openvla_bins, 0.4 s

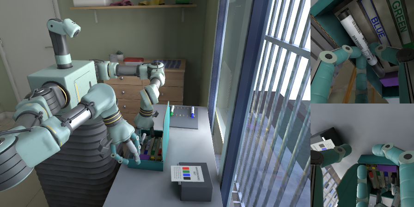R -77 188 687, 36 86 36, -54 -12 83, 39, tips 0 -28 146, 24 14 146, -24 14 146. L -71 177 971, -18 87 46, 97 24 -6, 11, tips 0 22 146, 8 -6 144, -6 -6 145. Base. Camera 626, -2 -90 -44

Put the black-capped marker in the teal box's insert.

128 128 128 128 128 128 71 128 128 128 128 128 128 128 128 128 128 131 125 127 126 128 0 128 128 128 128 128 128 128 128 128 128 128 128
